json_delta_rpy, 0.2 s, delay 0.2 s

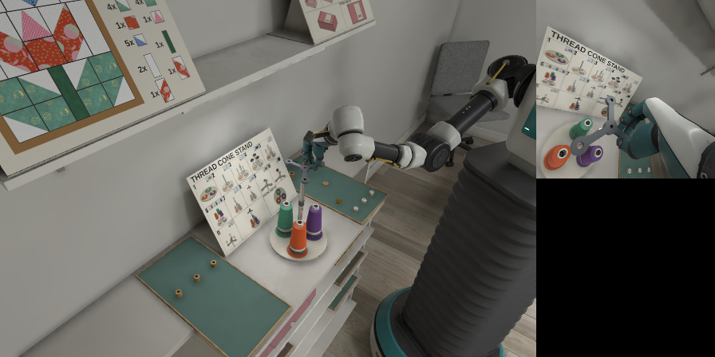R 593 -269 322, -1 -3 -100, 12 -99 2, 7, tips 15 34 125, 24 56 125, 6 56 125, -10 43 56, -22 41 51. Base. Camera 1047 504 941, -29 -74 -61, -93 36 1

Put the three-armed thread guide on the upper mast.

{"arm": {"position": {"x": 0.0, "y": 0.8, "z": -5.6}, "grip": 0.00}}
